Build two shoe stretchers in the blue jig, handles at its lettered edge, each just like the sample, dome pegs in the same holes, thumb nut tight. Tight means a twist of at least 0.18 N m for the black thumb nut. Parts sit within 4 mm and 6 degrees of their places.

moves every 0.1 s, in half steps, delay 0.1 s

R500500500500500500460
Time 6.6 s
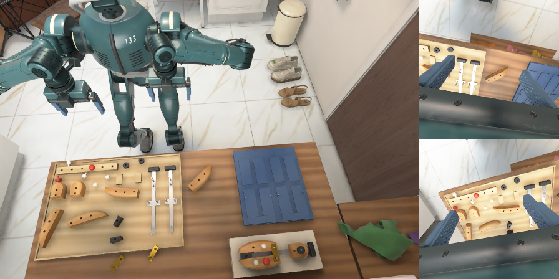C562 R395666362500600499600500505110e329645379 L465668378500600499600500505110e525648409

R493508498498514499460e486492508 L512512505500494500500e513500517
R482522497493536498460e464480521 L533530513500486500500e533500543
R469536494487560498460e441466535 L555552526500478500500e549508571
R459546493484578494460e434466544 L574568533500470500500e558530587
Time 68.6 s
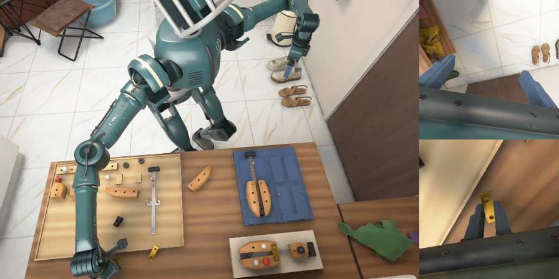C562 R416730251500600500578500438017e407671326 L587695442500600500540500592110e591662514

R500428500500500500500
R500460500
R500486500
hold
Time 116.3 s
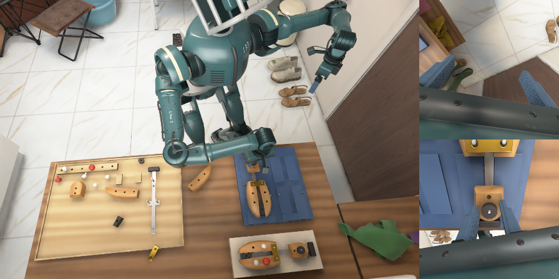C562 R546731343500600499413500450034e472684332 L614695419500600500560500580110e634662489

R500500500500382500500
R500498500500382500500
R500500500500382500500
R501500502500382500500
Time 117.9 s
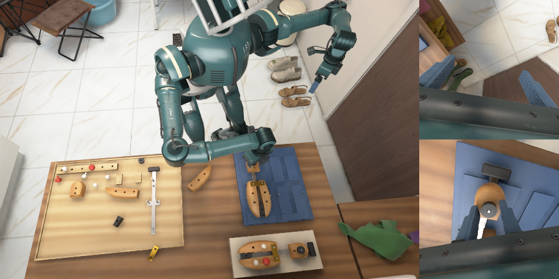C562 R546731343501600499572500569034e471677331 L614695419500600500560500580110e634662489

R499500498500390500479
R499500498500430500500
R500500500500472500500
hold
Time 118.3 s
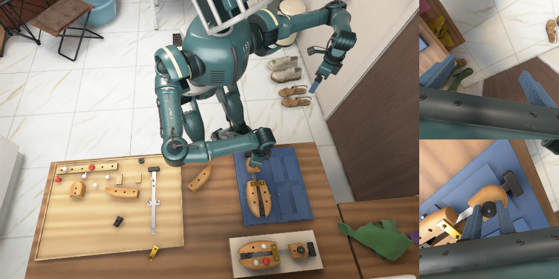C562 R546731343501600499527500596024e471676331 L614695419500600500560500580110e634662489

R500500500501508502500
R500500500501548502500
R500500500500590500500
R500500500500612500500
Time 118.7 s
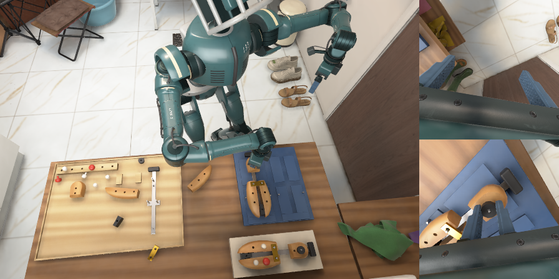C562 R546731343500600499556500583023e471677331 L614695419500600500560500580110e634662489

R500500500500618500500
R500500500501618502500e500500500
R500500500501618502500
R502500499500618500500
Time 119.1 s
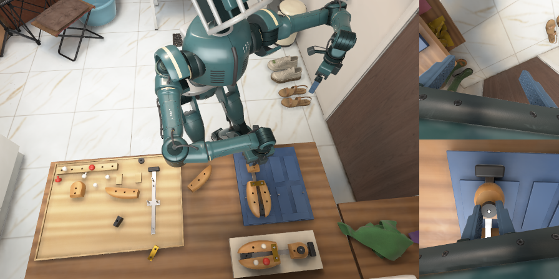C562 R546731343500600499599500513023e471677331 L614694419500600500560500580110e634662489

R502500499500618500500
R500500500500618500500
R500500500500618500500
R500500500500618500500
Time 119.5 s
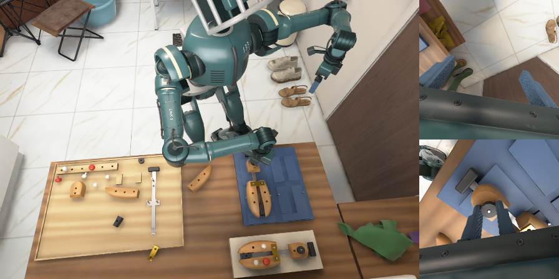C562 R546731343500600499576499434023e472679331 L614695419500600500560500580110e634662489

R502500499500618500500
R501500498502618499500
R501500498502618499500
R501500498500618500500
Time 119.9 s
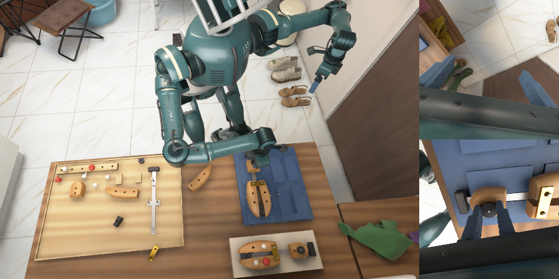C562 R546731343500600499501499400023e472681332 L614694419500600500560500580110e634662489

R501500498500618500500
R499500498500618500500
R499500496500618500500
R499500496500618500500
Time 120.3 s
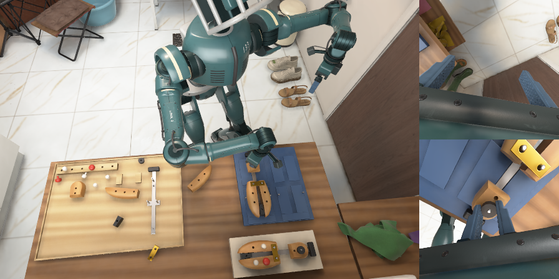C562 R546731343500600499426499433023e472683332 L614695419500600500560500580110e634662489

R499500496500620500500
R501500496500618500500
R499500496500618500500
R499500496500618500500
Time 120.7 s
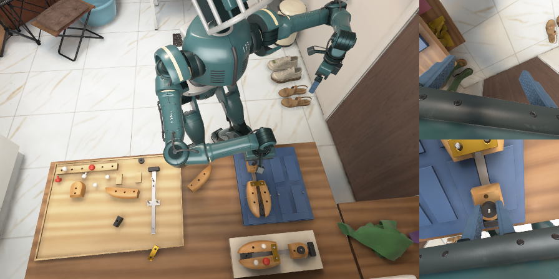C562 R546731343500600499401500511023e472686333 L614694419500600500560500580110e634662489

R499500498500618500500
R499500498498618501500
R499500498498612501500e501506502
R499500498500572500500
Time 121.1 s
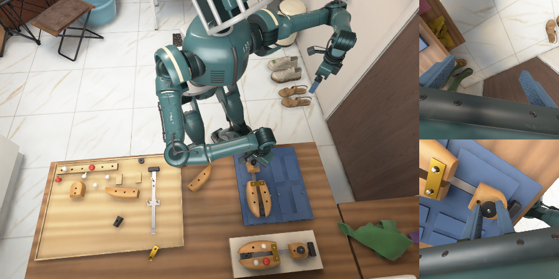C562 R546731343500600499441501581023e472689333 L614694419500600500560500580110e634662489

R499500498500528500500
hold
hold
R499500498500500500515
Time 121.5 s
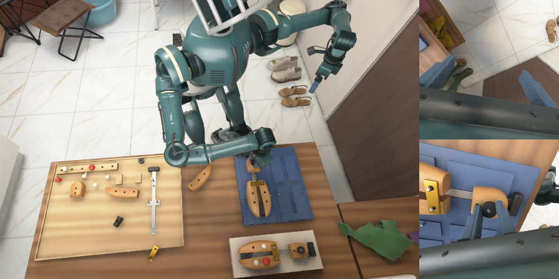C562 R546731343500600499452501588023e472689333 L614695419500600500560500580110e634662489

R499500498500500500511
hold
hold
R500500500500492500500
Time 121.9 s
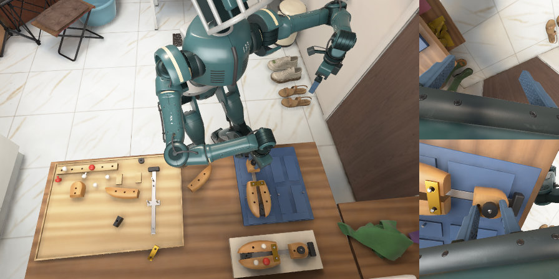C562 R546731343500600499452501588034e472689333 L614695419500600500560500580110e634662489

R500500500500456500500
R500500500500416500500
R500500500500394500500
R500500500500390500500
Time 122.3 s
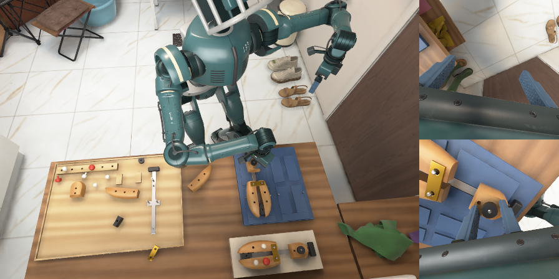C562 R546732343500600499416500554034e472687333 L614695419500600500560500580110e634662489

R502500499500390500500
R502500499500390500500
R500500500499392498500
R500498500499392498500
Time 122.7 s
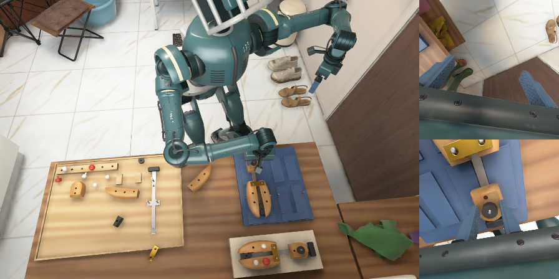C562 R546731343500600499402500479034e472684332 L614695419500600500560500580110e634662489

R500500500500390500500
R502500499500390500500
R500500500500390500500
R500500500500392500500
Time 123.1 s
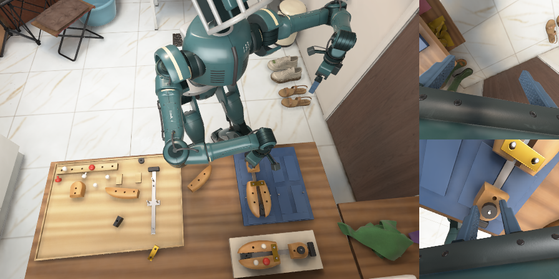C562 R546731343500600499446499416034e472682332 L614695419500600500560500580110e634662489

R501500502500392500500
R501500502500390500500
R501500502500390500500
R500500500500390500500
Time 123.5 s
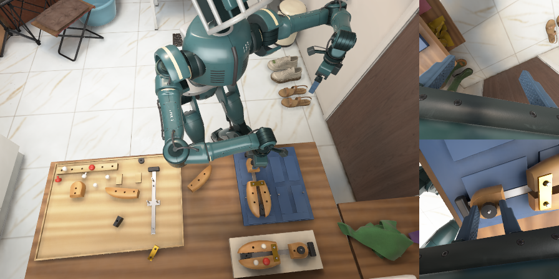C562 R546732343500600499521499402034e472680332 L614695419500600500560500580110e634662489

R500500500500392500500
R498500501500392500500
R498500501500390500500
R500500500500390500500
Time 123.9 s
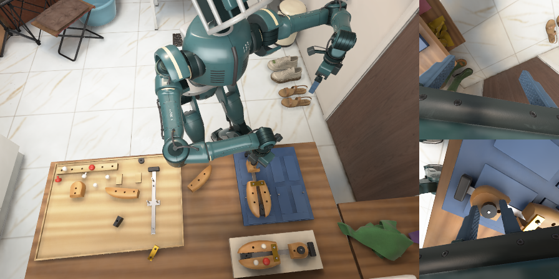C562 R546732343500600499584499446034e472679331 L614695419500600500560500580110e634662489

R500500500500390500500
R500500500500392500500
R498500501500392500500
R498500501500398500479
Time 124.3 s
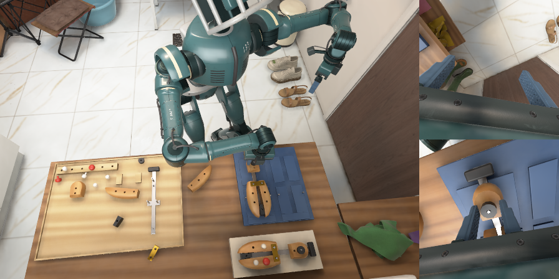C562 R546732343500600499598500521034e471677331 L614695419500600500560500580110e634662489

R500498500500434500500
R500498500501474502500
R500500500
R500500500500500500500
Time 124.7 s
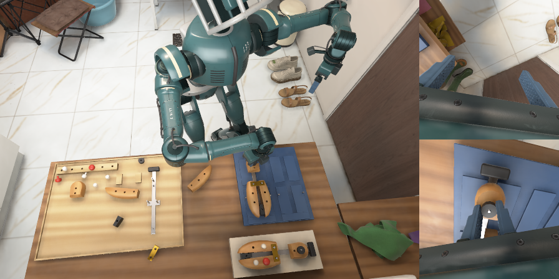C562 R546731343500600499587501549023e472677331 L614695419500600500560500580110e634662489

hold
R500500500500508500500
R500500500500542500500
R500500500500582500500
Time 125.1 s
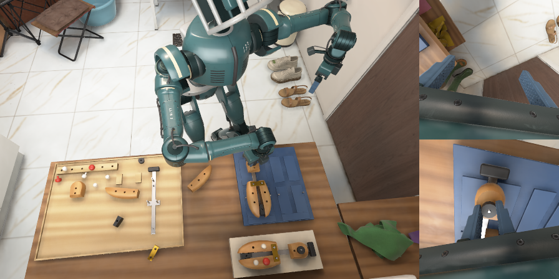C562 R546731343500600499592500538023e471677331 L614695419500600500560500580110e634662489

R502500499500602500500
R502500499500606500500
R502500499500608500500
R500500500500608500500
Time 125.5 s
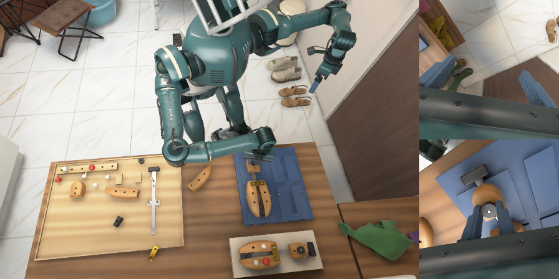C562 R546731343500600499594500465023e472679331 L614694419500600500560500580110e634662489

R500500500500606500500
R501500498500606500500
R501500498500608500500
R501500498500608500500
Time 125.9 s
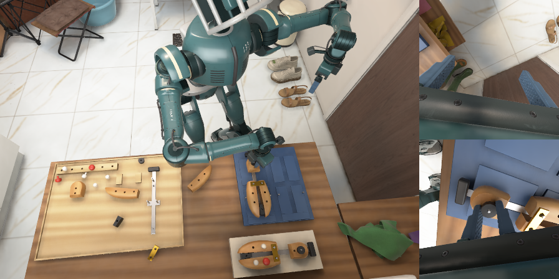C562 R546731343500600499543499410023e472680332 L614694419500600500560500580110e634662489

R501500498500608500500e500502500
R499500498500608500500
R499500498500606500500
R499500498500606500500
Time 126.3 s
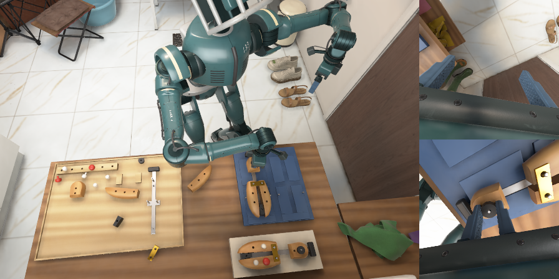C562 R546731343500600499468499405023e472681332 L614695419500600500560500580110e634662489

R499500498500608500500
R499500498500608500500
R499500496500606500500
R499500496500606500500
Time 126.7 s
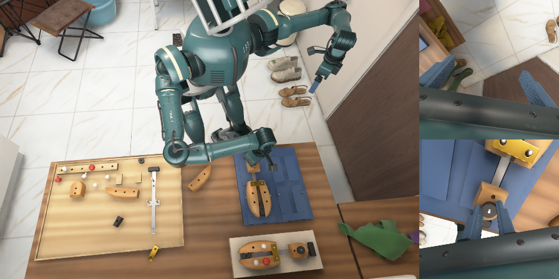C562 R546732343500600499412500453023e472684332 L614694419500600500560500580110e634662489

R499500496500608500500
R499500496500602500500
R499500498500568500500
hold
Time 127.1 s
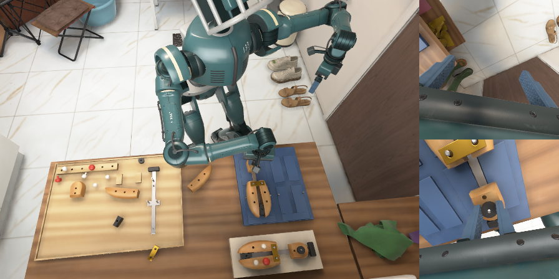C562 R546731343500600500401500516023e472686333 L614695419500600500560500580110e634662489

hold
hold
R499500498498504501515
R499500498498504501511
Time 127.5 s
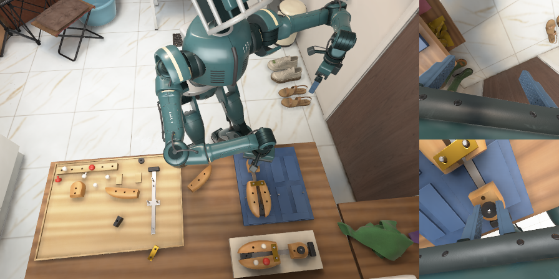C562 R546731343500600499402500519028e472686333 L614695419500600500560500580110e634662488

hold
hold
R500484500
R498456501
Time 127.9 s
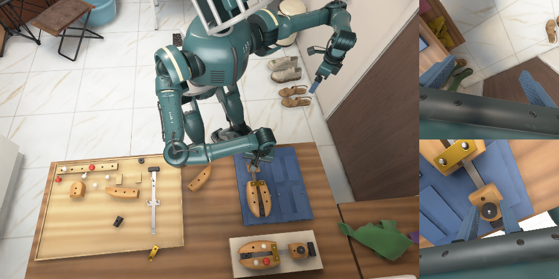C562 R546731343500600499402500520034e472685332 L614695419500600500560500580110e634662488

R474440497502506499495
R433448492500520500500
R396468486500532500500e400464491
R379486485500538500500e375470500
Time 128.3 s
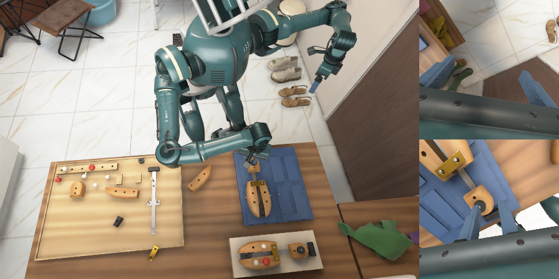C562 R534720341500600498405501531029e460680331 L614695419500600500560500580110e634662489

R373496484502540501500e366480513
R373502484502540501500
R371502485501538502500
R371502487501538502500
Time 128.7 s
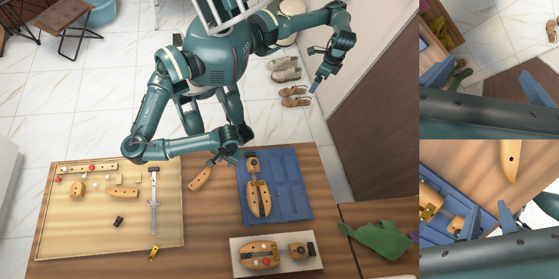C562 R508720338500600499418501557029e433676335 L614695419500600500560500580110e634662489

R372500489500540500500
R372500489502540499500
R373500491502540501500
R373500491501538502500
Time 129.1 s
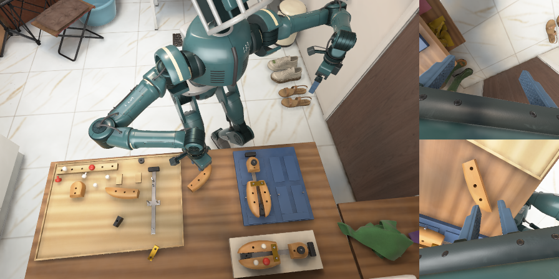C562 R481720336501600500437501578029e407672351 L614694419500600500560500580110e634662489

R373500493501538502500
R371500493501538502500
R372500495500540500500
R372500495500540500500
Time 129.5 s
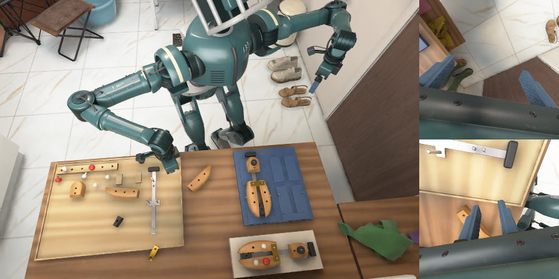C562 R454720334501600500461501592029e391664375 L614695419500600500560500580110e634662489

R372498497501540502500
R373498499501538502500e477476594
R371500501501538502500
R372500503498540501500
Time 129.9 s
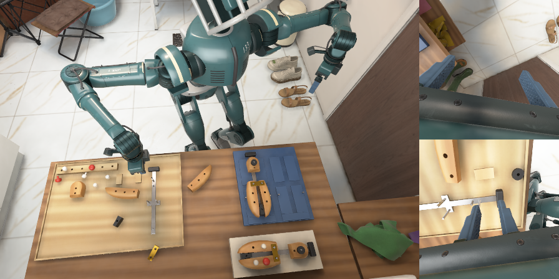C562 R428720334500600500488500599029e385658395 L614694419500600500560500580110e634662489

R373500505500540500500
R373500505501538502500e498492552
R373500505501538502500
R373500507499540502500
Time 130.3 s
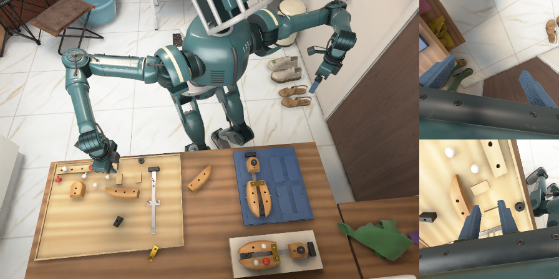C562 R401720334501600500517500599029e384655407 L614695419500600500560500580110e634662489

R372498510499540502500
R372498510501538502500e500502515
R374500509500538500500e498510501
R374500511500538500500e498510492
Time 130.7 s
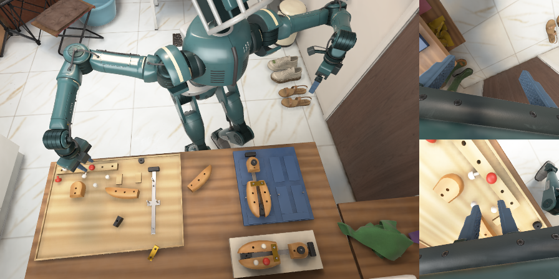C562 R374720336501600500544500590029e384655410 L614694419500600500560500580110e634662489

R376506510501538502500e498508480
R380516509501538502500e499510469
R407534508501530502500e497520468
R449550504
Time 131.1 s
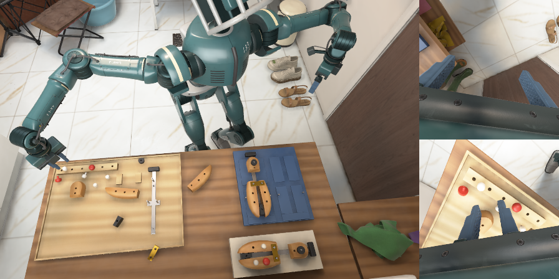C562 R351724339501600500565499576029e384658405 L614694419500600500560500580110e634662489

R485546498499504502500
R499526498
hold
hold
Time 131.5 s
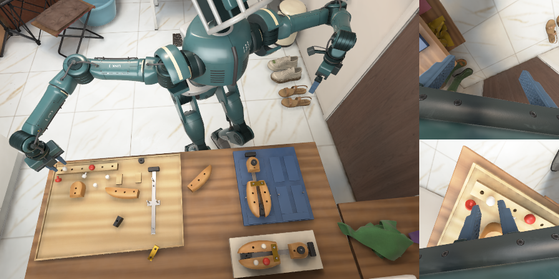C562 R349730339500600500567500574029e384660404 L614695419500600500560500580110e634662489

R499500498
hold
hold
R502514501
R505530503
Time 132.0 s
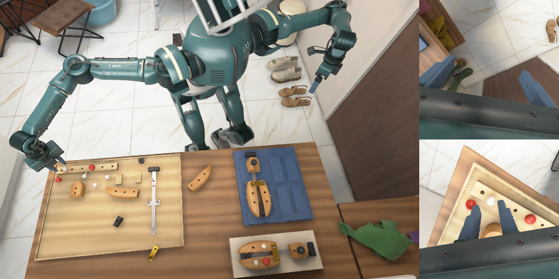C562 R348730339500600500567500575029e384660404 L614695419500600500560500580110e634662489

R504536501
R502532499
R502520499
hold
